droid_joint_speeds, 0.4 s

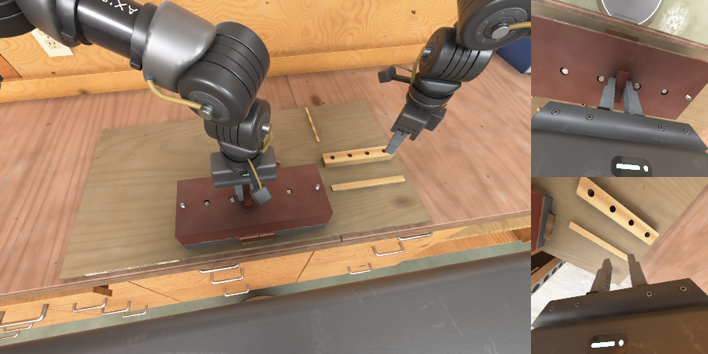R joints 121 53 -121 124 -75 12 -68, 435 -362 145, 0 0 -100, 71 -70 0, 29. L joints 113 -5 -108 117 -63 12 -149, 373 -13 120, 0 1 -100, 0 100 1, 16. Torso joints 802. Base. Head -9 57. Camera 121 -12 564, 54 -9 -84, -16 -99 0

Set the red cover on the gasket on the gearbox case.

[-0.02, 0.00, -0.01, -0.01, 0.01, -0.01, -0.01, 0.74, -0.06, 0.00, -0.05, -0.02, 0.03, -0.07, -0.03, 1.00, 0.006, 0.000, 0.000, 0.000, 0.00, 0.00]
